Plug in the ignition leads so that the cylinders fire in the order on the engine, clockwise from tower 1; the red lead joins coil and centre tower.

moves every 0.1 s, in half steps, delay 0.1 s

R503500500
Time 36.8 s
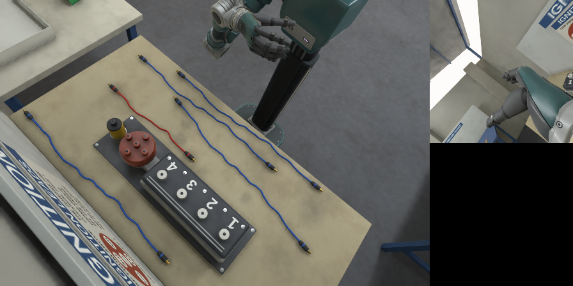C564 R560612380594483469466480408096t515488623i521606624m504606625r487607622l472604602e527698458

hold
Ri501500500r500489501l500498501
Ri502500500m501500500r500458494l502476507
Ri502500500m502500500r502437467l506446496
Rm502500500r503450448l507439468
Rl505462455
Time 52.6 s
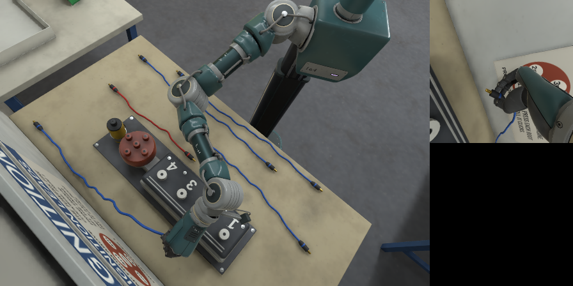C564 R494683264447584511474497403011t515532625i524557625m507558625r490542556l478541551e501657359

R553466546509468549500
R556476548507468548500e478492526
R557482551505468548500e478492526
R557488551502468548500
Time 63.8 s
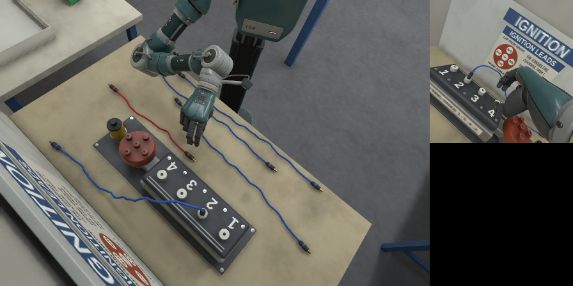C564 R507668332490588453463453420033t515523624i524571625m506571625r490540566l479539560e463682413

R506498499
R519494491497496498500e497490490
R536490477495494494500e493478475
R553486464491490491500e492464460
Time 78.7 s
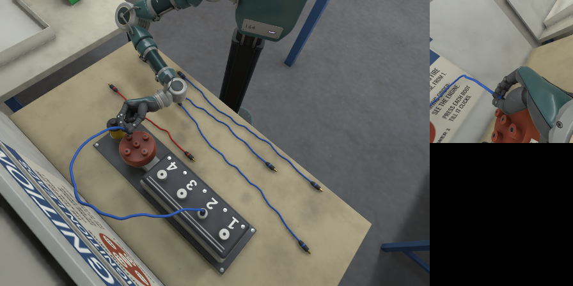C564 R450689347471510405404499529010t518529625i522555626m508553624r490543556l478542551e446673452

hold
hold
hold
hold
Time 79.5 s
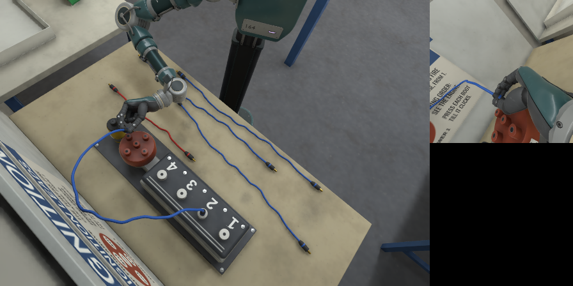C564 R450689347471509405404499529009t518530625i522554625m507553624r490543556l478542551e446673452

R500502503500500517500t500523492
R500502503501500513500i499494498
R500502500501500508500t500515494i498490497m500496499
R502498501t498495502i501501501m501504504r500497510l501497509
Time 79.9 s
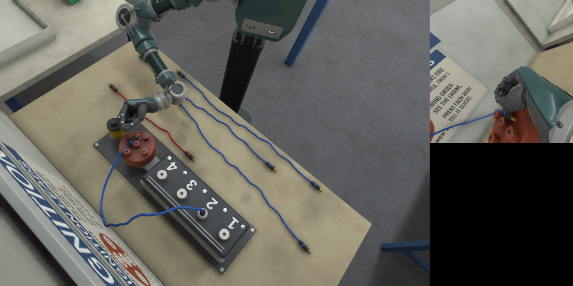C564 R449689348470507405405489529000t517542622i523550625m506546621r490543556l478542551e446673452

Rt498498503i500500501
Rt498500502
Rt499503501m500502501
Rt500505498i499497498m499498499
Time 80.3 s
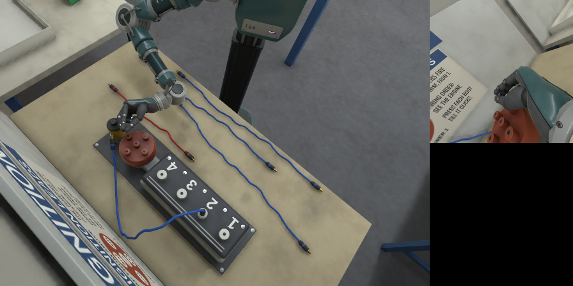C564 R449689348470507405405488529000t516539625i524551626m507550625r490540566l479539560e446673452

Rt501513495i498494497m499495497r500501498l500500498
Rt500510496r500500497l501500497
Rt500503499i500498499m500499499r500500497
Rr500500497l501500497
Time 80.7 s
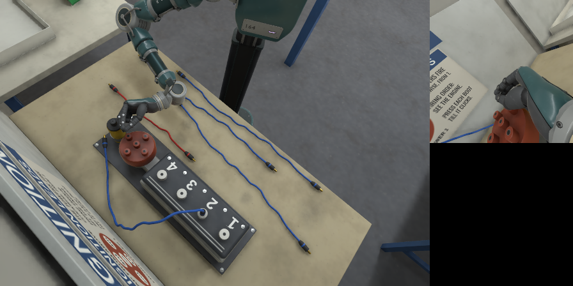C564 R449689348471507405405488529000t515542624i523550625m506549624r490540564l479539557e446673452

R502498501i500498500l500500498
R496488502503500500500t500497500i500504501m500505501r500500499l500500499
R489478505508500496500t499485501i501514501m501517502r500500502l500500502
R482470507518500493500t499476501i500522501m500522501r500499503
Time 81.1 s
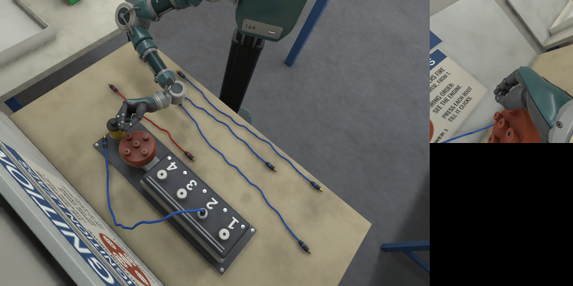C564 R448688348471508405405488528000t515540624i524552626m506552625r490540561l479539555e446673452

R481468506528498488500t500479500i500519500m500521500r500500502
R479464505538498485500i499514499r500500502l500500502
R483466503543498485500m500506500e474448508
R496474495535494486500r500500502l500500502e513520519
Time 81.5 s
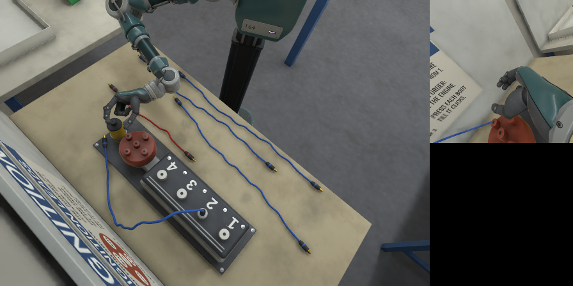C564 R444683349473531409404491526043t515517624i524575626m506576625r490540565l479539558e440663453

R495484496524496490500e559596538
R490490503518498493500e598640535
R481490509515500496500e621642517
R484488505515500496500e638636484
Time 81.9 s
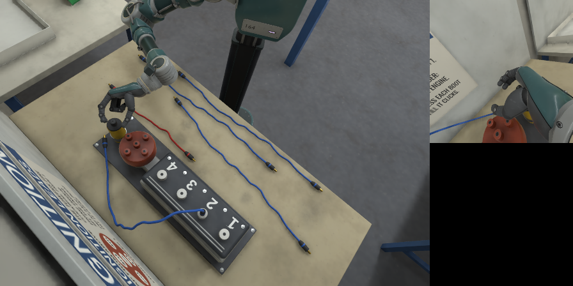C564 R442680348479548415402494521046t515516624i524577626m506577626r490540566l479539560e449676458

R485490504517500497500e650620454
R485490504520500497500e668604415
R482494504524498495500e660574389
R483496500526496492500e618536383
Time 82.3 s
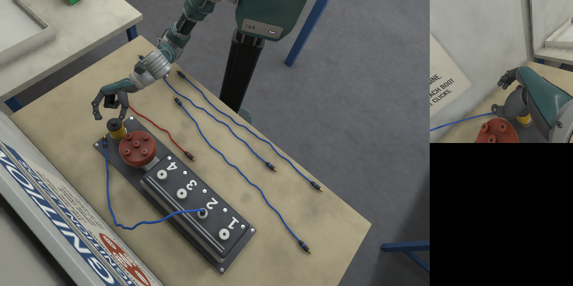C564 R438679350481560422402495520046t515516624i524577626m506577626r490540566l479539560e479701450

R480496497529496491500e561504393
R471496499536494492500e517484396
R462496497544490487500e481470400
R458496497548484488500e459458411
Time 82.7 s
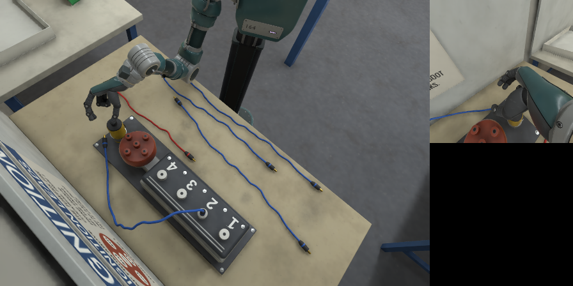C564 R433679350489577437401498515046t515516624i524577626m506577626r490540566l479539560e495705427

R455500497548482488500e446452428
R455506497547480490500e450454439
R455512497546476491500e461456445
R458524497543472492500e477462451
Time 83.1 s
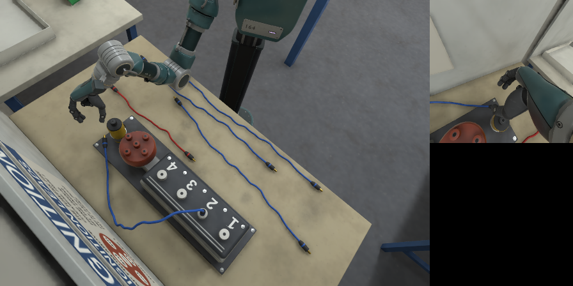C564 R424681350503594466400504502046t515516624i524577626m506577626r490540566l479539560e486696411

R462534497542470493500e485468459
R472546497540466497500e496478468
R484556498534466498500e505488479
R496574499526474499500e512506501
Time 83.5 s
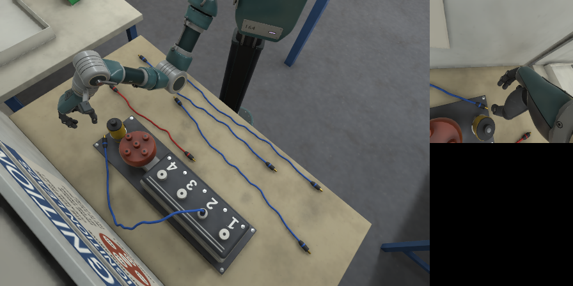C564 R417690350512599496402511482046t515516624i524577626m506577626r490540566l479539560e483689403

R503584500514484501500
R505590504
R506584502
R506572502
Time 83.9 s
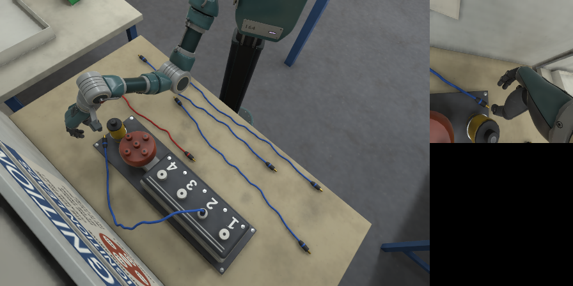C564 R417707350513599507405514473046t515516624i524577626m506577626r490540566l479539560e486692405

R506556502
R505538504
R503526502500500500500
hold
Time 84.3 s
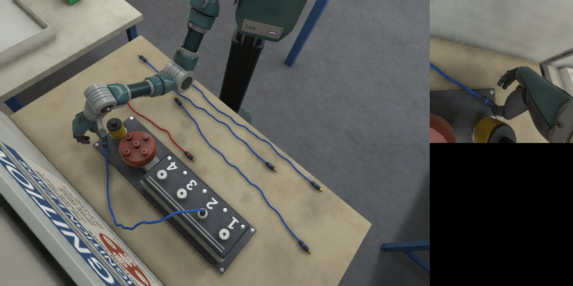C564 R418718351513599507405514473046t515516624i524577626m506577626r490540566l479539560e490696409

hold
R503498502
hold
R504500501t500504500i500496500m500496500
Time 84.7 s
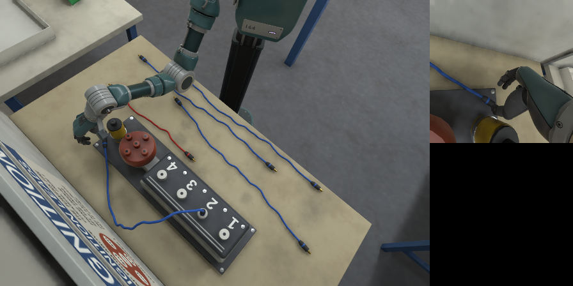C564 R418719351513599507405514473046t515516624i524577626m506577626r490540566l479539560e490696409

R506502499503502500500t500506500i500495500m500494500
R510504500504504498500i500495500
R513506499505506496500t500504500i500495500m500496500
R514508501507506498500t500503500
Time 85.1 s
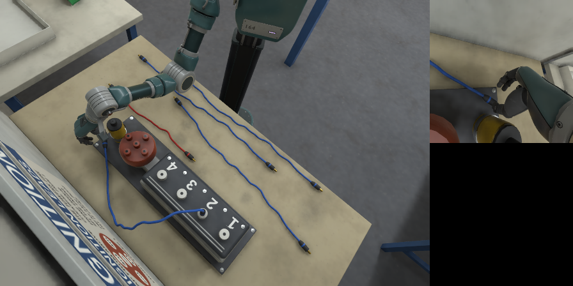C564 R419720350514599509404516475035t515522624i524572626m506571626r490540566l479539560e490696409

R513512499507504498500m500497499
R513514499504504498500t500510498i499495499m500494498r500501498l500500498
R510514500504504498500t500501500i500499500m500499500r499500500l500500499
R508514503i500501500m500502501l500500501
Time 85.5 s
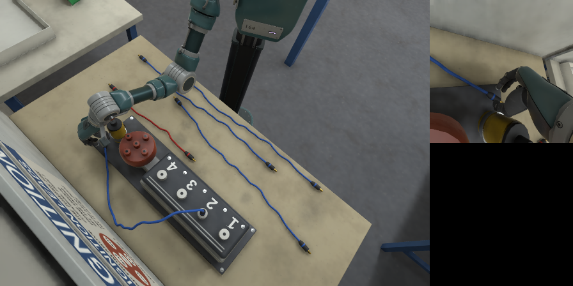C564 R421722350516598512404518479023t515528623i523567625m506566624r490540565l479539559e491696408

R506512502m500503501r500500501l500500501
R505512504
R503508502
R503506502t500503500i500497500m500496500
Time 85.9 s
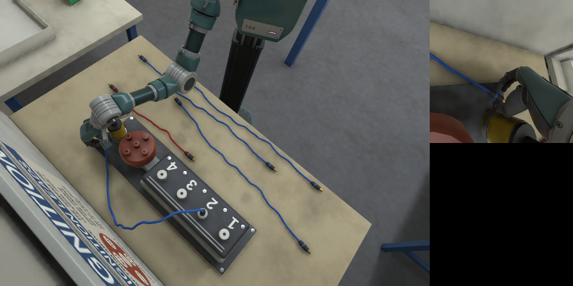C564 R422725351517598513404519480029t515525624i524569625m506569625r490540566l478539560e492696408

R503504500t500505500i500495500m500495500
Ri500495500m500495500
R504500501t500504500i500495500m500495500
R503500502t500503500i500495500m500495500
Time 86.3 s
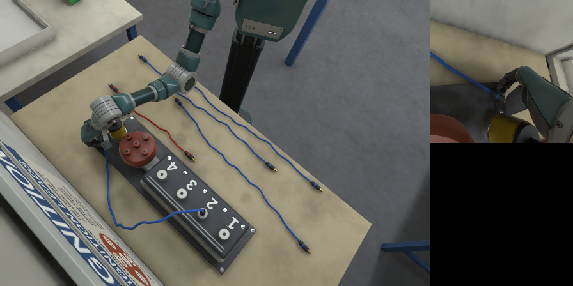C564 R422726350517598513404519480020t515529624i524564625m506564625r490540566l479539560e492696408

R503502502t500503500i500495500m500495500
R503502502t500503500i500495500m500495500
Rt499500500i500499500m500499500
R504502501t501511496i499495498m500495497r500500499l500500499
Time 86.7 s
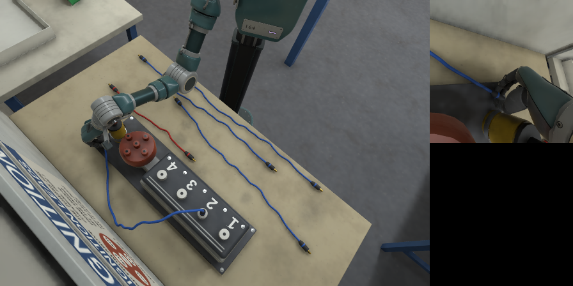C564 R422727350516598513404519480013t515531625i524559626m506558626r490540566l479539560e492697409

Rt502522492i498491496m499491495r500500497l501500497
Rt503528489i498488495m499488494
Ri498488495r500500497l501501497
Ri498487495m500488494r500500497l501500497
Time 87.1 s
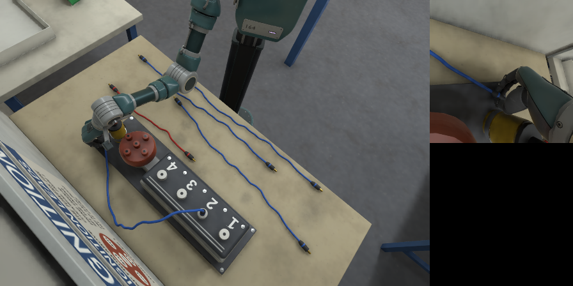C564 R422727350516598513404519480010t515533624i523558625m506558625r490540563l479539557e493697409

R502498501r500500497l500500498
R499486502r500500497l500500498
R496470499
R493450500r500501497l500501498
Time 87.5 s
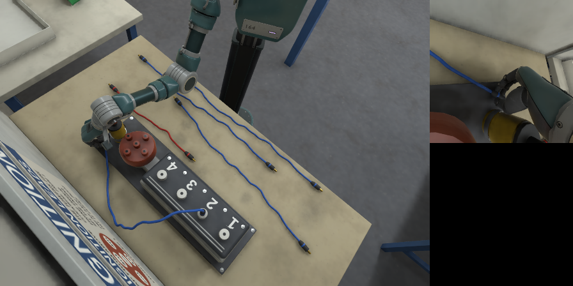C564 R422726350517598513404519480010t515533624i524558625m507558625r490540560l479540554e492697408

R493434500
R494418501
R496406499r499501499l500501499
R497400500
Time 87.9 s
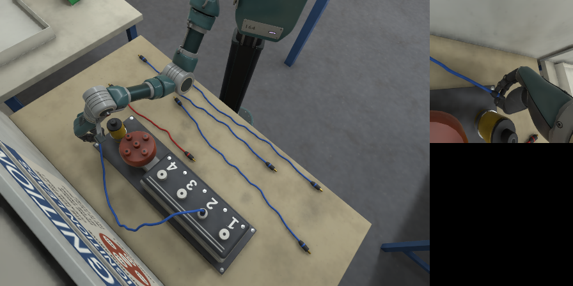C564 R420712350516598513404519480010t515533624i524558625m507558625r490541557l479540552e489693405

R500400500499504502500
R503402502495518504500t504527489r500501499l500501499
R509406504489534505500
R521416505481542506500
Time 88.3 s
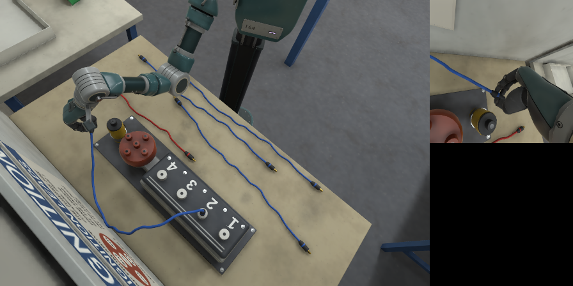C564 R420692350516598509402517488010t516533624i524558625m507557625r490542556l478542551e485687398

R535430503471542509500
R548448505463536510500
R552462506459530512500e556524504
R552478506456524513500e565534516
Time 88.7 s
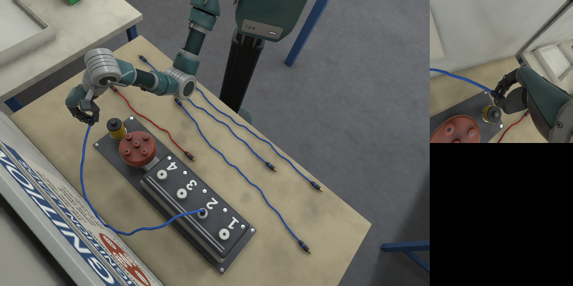C564 R427679349509598484401511512010t516533624i524558625m507557625r490542556l478542551e491686393

R551488505453520513500e570542529
R550496507452516515500e559552551
R545498506451514516500e542558575
R542504506451510516500e532560595
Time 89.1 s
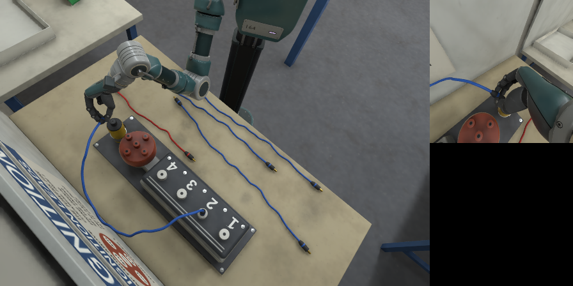C564 R436676349495588452403506523010t516533624i524558625m507557625r490542556l478542551e504694399

R538508505448508517500e529556610
R536512504448506517500e526550623
R535516503448506517500e521540631
R532522504448506517500e517530636
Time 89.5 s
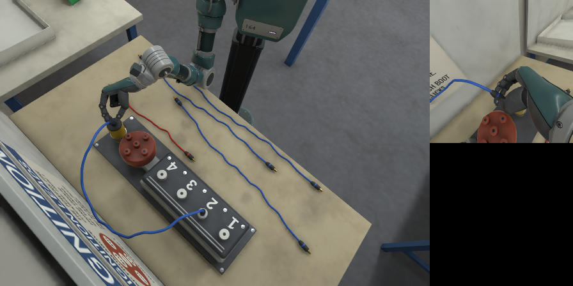C564 R443677348482564426404503527010t516533624i524558625m507557625r490542556l478542551e511705421

R528526503449504519500e515520632
R520528503450502518500e510508619
R517530500453502517500e511500597
R516532499458502514500e517496569
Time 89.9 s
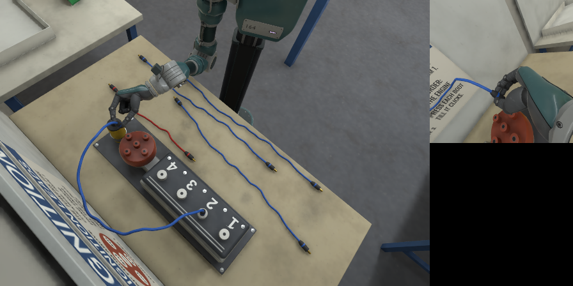C564 R447682348473532409404501528010t516533624i524558625m507557625r490542556l478542551e514710447

R516530499467500511500e521496545
R514526501477500508500e518498526
R513520499485500507500e514498515
R508510499
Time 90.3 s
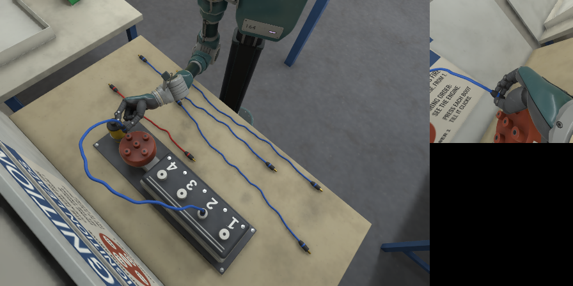C564 R450687348471511405404500529010t516533624i524558625m507557625r490542556l478542551e517709458

R504502501497500500500
hold
hold
hold
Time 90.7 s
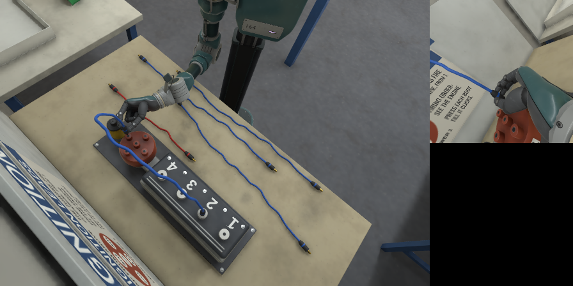C564 R450688347471509405404500529010t516533624i524558625m507557625r490542556l478542551e519709458

hold
R502500501
R500500500
hold
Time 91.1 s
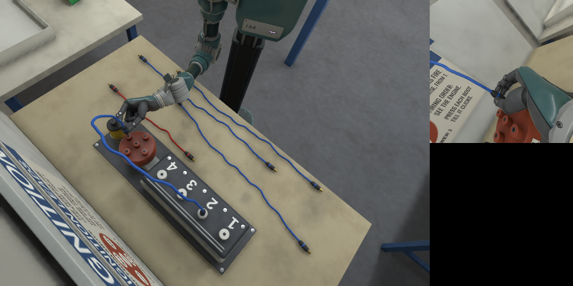C564 R450688347471509405404500529010t516533624i524558625m507557625r490542556l478542551e519709458

hold
hold
hold
hold
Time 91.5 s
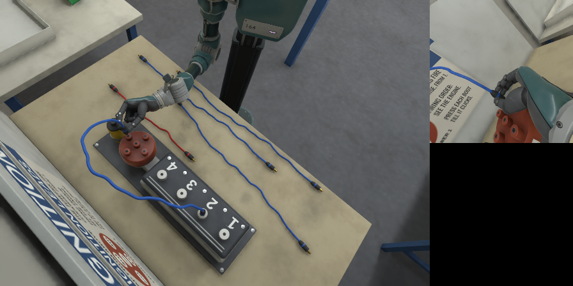C564 R450688347471509405404500529010t516533624i524558625m507557625r490542556l478542551e519709458

hold
hold
hold
hold
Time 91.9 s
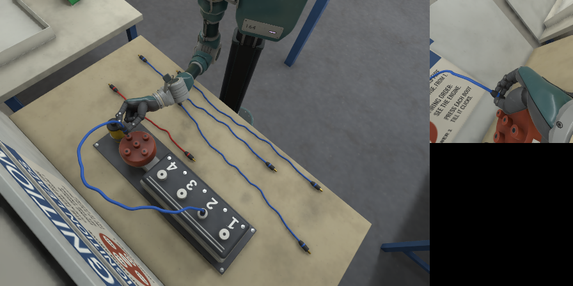C564 R450688347471509405404500529010t516533624i524558625m507557625r490542556l478542551e519709458

hold
Rm498489495r500501500
hold
hold
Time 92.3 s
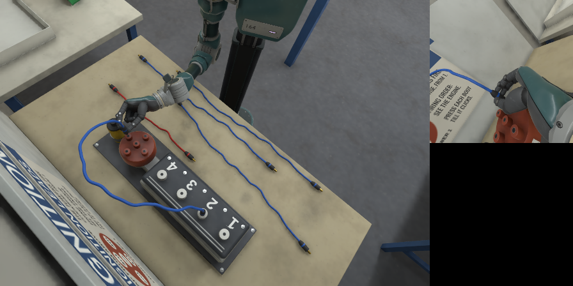C564 R450688347471509405404500529010t516533624i524558625m506557625r490543556l478542551e519709458

hold
hold
hold
hold
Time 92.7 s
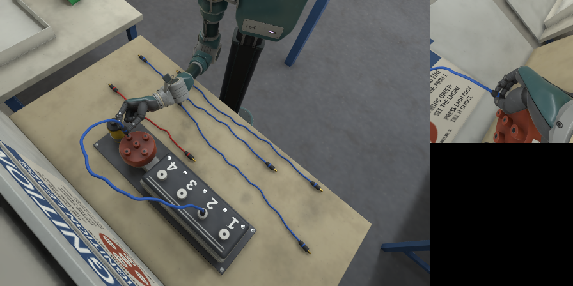C564 R450688347471509405404500529010t516533624i524558625m506557625r490543556l478542551e519709458

hold
R502506504498500503500e498500506
R502514504495500506500e499500512
R502516504494500508500e496498512
R503512502495500506500e495498511
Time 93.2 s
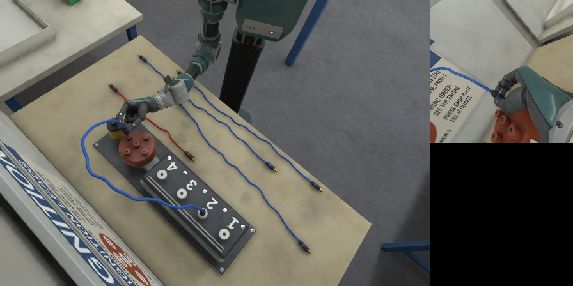C564 R450690348471506405404498529010t516533624i524558625m506557625r490543556l478542551e518709459

R503508502496500505500e495498506
hold
hold
hold
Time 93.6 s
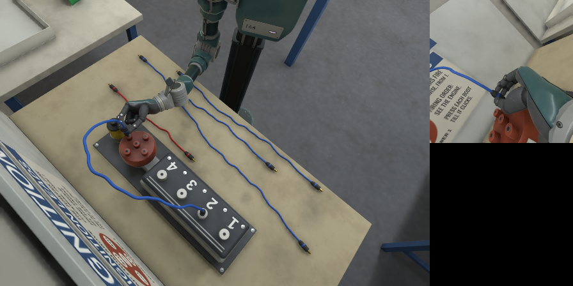C564 R450691348471504404404496529010t516533624i524558625m506557625r490543556l478542551e518709461

hold
Rm500490496
R503500500
R503504500501500498500e486500505
R503508500503500500500e477500508
R502510501e475498511
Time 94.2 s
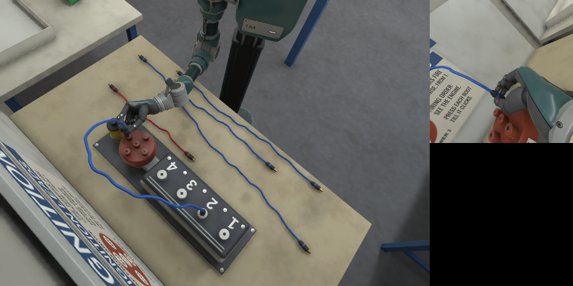C564 R450692348471504404404496529010t516533624i524558625m506558625r490543556l478542551e517709461

R503510502e484498508
hold
R503506500
hold
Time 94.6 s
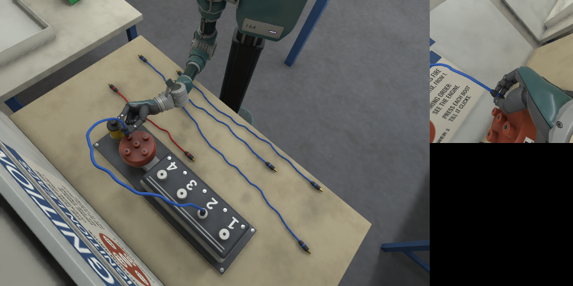C564 R450693348471504405404496529009t517534624i524558625m507558625r490543556l478542551e514708462

hold
hold
hold
hold
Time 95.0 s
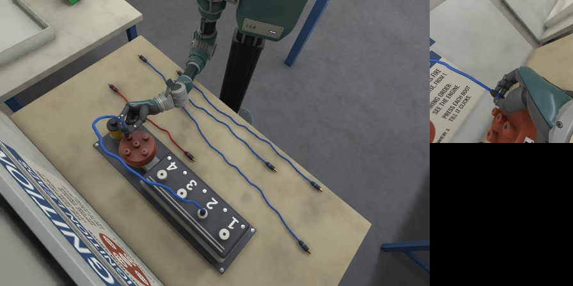C564 R450693348471504405404496529009t517534624i524558625m507558625r490543556l478542551e514708462

Rt501526489m499489495
hold
hold
hold
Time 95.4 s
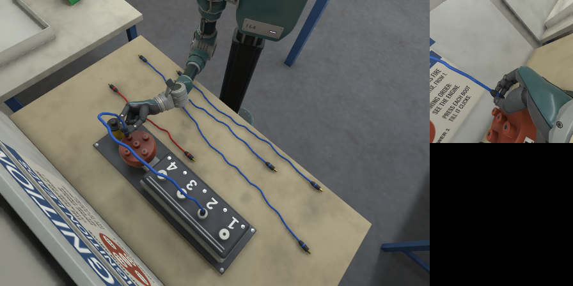C564 R450693348471504405404496529009t517534624i524558625m507558625r490543556l478542551e514708462

hold
hold
hold
hold
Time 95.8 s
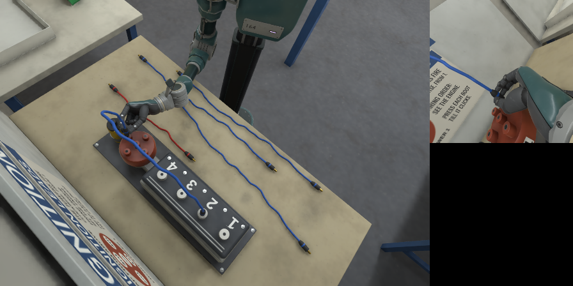C564 R450693348471504405404496529009t517534624i524558625m507558625r490543556l478542551e514708462

hold
R501500498e488500503
R501496498e478498506
R501492498e472498507
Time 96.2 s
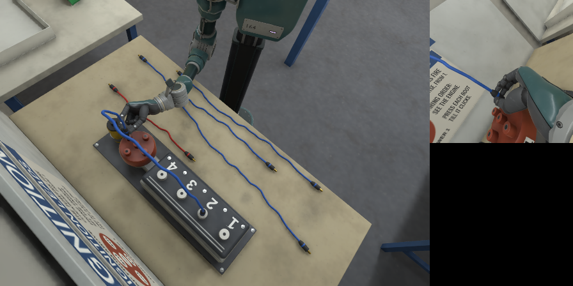C564 R450693348471505405404496529009t516534624i524558625m507558625r490543556l478542551e513708462

R503488500e475498507
hold
hold
hold
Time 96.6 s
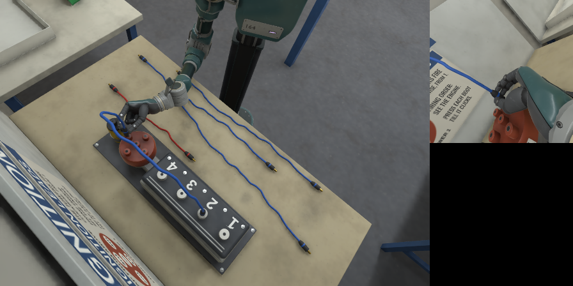C564 R450691348471505405404496529009t516534624i524558625m507558625r490543556l478542551e509708463

hold
hold
R501500498501500498500e487498501
R500502497e476496502
R500506497503500500500e473496503
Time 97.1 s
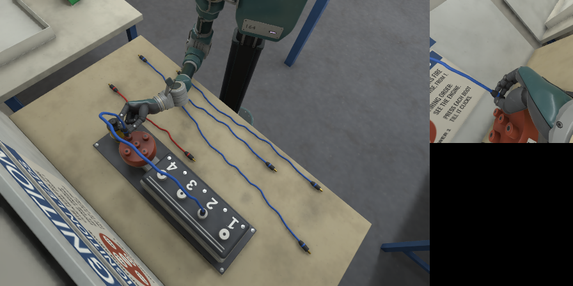C564 R450691348471505405404496529009t516534624i524558625m507558625r490543556l478542551e508708463

R501508498e476496505
R503508500e478496506
R504508501e478496506
hold
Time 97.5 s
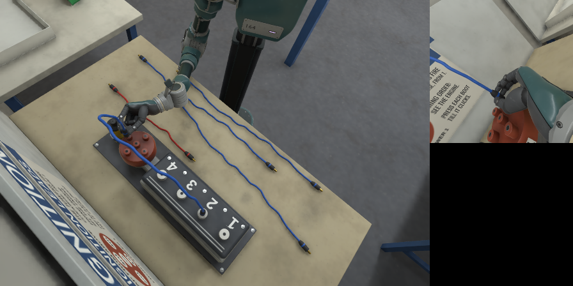C564 R450692347471506405404496529009t516534624i524558625m507558625r490543556l478542551e503707464

R503508500
hold
hold
R503502500
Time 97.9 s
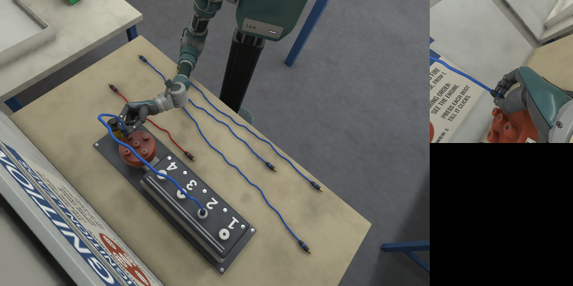C564 R450693347471506405404496529009t516534624i524558625m507558625r490543556l478542551e501707464

R503498500
R503492500
R503490500
R502490501
